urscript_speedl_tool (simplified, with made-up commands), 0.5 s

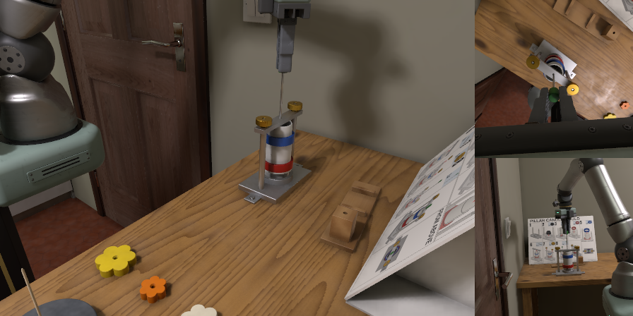R 78 118 577, 0 100 0, 5 0 -100, 14. Camera 349, 0 46 89, 100 0 0

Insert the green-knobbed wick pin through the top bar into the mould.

speedl(in_tool([0.000, 0.000, 0.126, 0.00, 0.00, 0.00]), a=5)
rq_move(238)
